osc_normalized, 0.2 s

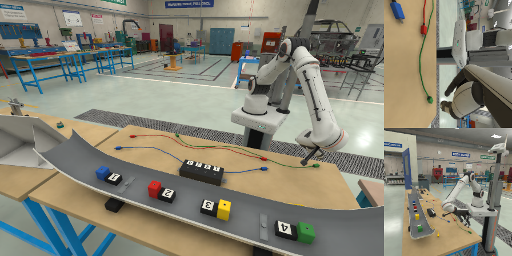R 299 410 79, -56 44 -71, -61 -79 -1, 5, tips 21 47 176, 22 85 178, 9 62 106, -14 57 94, -30 55 85. Base. Camera 1200 372 580, -68 -55 -48, -63 77 2

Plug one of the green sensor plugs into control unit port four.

[0.009, -0.001, -0.154, -0.001, 0.000, -0.035, 0.92, 0.000, 0.000, 0.000, 0.000, 0.000, 0.000, 0.000, 0.000, 0.000, 0.000, 0.000, 0.000, 0.000, 0.000, 0.000, 0.000, 0.000, 0.000]
